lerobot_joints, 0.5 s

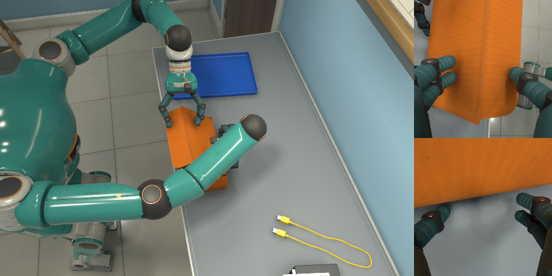R joints 119 32 -65 47 106 -93 -56, 620 7 40, -20 32 -93, -11 93 35, 80, tips 0 -49 146, 12 48 147, -12 48 147. L joints 116 67 -55 108 -68 75 -96, 488 36 154, 2 -54 -84, -97 -20 11, 65, tips 0 41 146, 12 -41 147, -12 -41 147. Torso joints 315. Base. Camera 524 -587 991, 3 56 -83, 100 -4 1
{"right_j1.pos": 119.5, "right_j2.pos": 32.1, "right_j3.pos": -65.3, "right_j4.pos": 47.3, "right_j5.pos": 105.7, "right_j6.pos": -93.5, "right_j7.pos": -55.8, "right_grip.pos": 64, "right_thumb_x.pos": 0.0, "right_thumb_y.pos": -49.5, "right_thumb_z.pos": 145.5, "right_index_x.pos": 11.5, "right_index_y.pos": 47.6, "right_index_z.pos": 146.9, "right_middle_x.pos": -11.5, "right_middle_y.pos": 48.0, "right_middle_z.pos": 146.6, "left_j1.pos": 115.7, "left_j2.pos": 66.9, "left_j3.pos": -55.4, "left_j4.pos": 108.1, "left_j5.pos": -67.6, "left_j6.pos": 75.0, "left_j7.pos": -96.2, "left_grip.pos": 52, "left_thumb_x.pos": 0.0, "left_thumb_y.pos": 41.4, "left_thumb_z.pos": 145.6, "left_index_x.pos": 11.5, "left_index_y.pos": -40.7, "left_index_z.pos": 146.8, "left_middle_x.pos": -11.5, "left_middle_y.pos": -41.3, "left_middle_z.pos": 147.1, "t1.pos": 314.8, "forward.pos": 0.0, "left.pos": 0.0, "turn_left.pos": 0.0}

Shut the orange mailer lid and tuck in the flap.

{"right_j1.pos": 118.7, "right_j2.pos": 33.9, "right_j3.pos": -65.0, "right_j4.pos": 51.2, "right_j5.pos": 105.7, "right_j6.pos": -92.9, "right_j7.pos": -53.3, "right_grip.pos": 64, "right_thumb_x.pos": 0.0, "right_thumb_y.pos": -49.3, "right_thumb_z.pos": 145.5, "right_index_x.pos": 11.5, "right_index_y.pos": 47.5, "right_index_z.pos": 146.6, "right_middle_x.pos": -11.5, "right_middle_y.pos": 48.3, "right_middle_z.pos": 146.6, "left_j1.pos": 114.2, "left_j2.pos": 68.1, "left_j3.pos": -57.3, "left_j4.pos": 114.8, "left_j5.pos": -79.0, "left_j6.pos": 71.0, "left_j7.pos": -95.4, "left_grip.pos": 50, "left_thumb_x.pos": 0.0, "left_thumb_y.pos": 40.5, "left_thumb_z.pos": 144.6, "left_index_x.pos": 11.5, "left_index_y.pos": -39.8, "left_index_z.pos": 146.8, "left_middle_x.pos": -11.5, "left_middle_y.pos": -38.7, "left_middle_z.pos": 146.0, "t1.pos": 314.7, "forward.pos": 0.0, "left.pos": 0.1, "turn_left.pos": 0.0}
